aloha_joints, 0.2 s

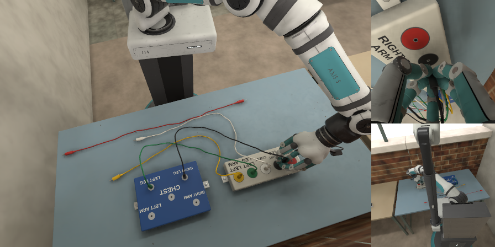R joints -45 65 58 -27 73 120, 590 382 895, 16 -46 -87, 41 -77 48, 9, tips 0 -15 143, 11 -3 145, 6 8 142, -7 9 141, -11 -3 145. Torso joints 719. Base. Camera 731 74 1522, -46 0 -89, 9 99 -5
[-0.792, 1.136, 1.007, -0.473, 1.278, 2.097, 0.05, 0.000, -0.015, 0.143, 0.011, -0.003, 0.145, 0.006, 0.008, 0.142, -0.007, 0.009, 0.141, -0.011, -0.003, 0.145, 0.719, 0.000, 0.000, 0.000]

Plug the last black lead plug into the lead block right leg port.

[-0.791, 1.149, 1.001, -0.474, 1.270, 2.097, 0.00, 0.000, 0.001, 0.132, -0.020, 0.006, 0.119, -0.009, -0.012, 0.122, 0.006, -0.010, 0.125, 0.020, 0.007, 0.120, 0.719, 0.000, 0.000, 0.000]
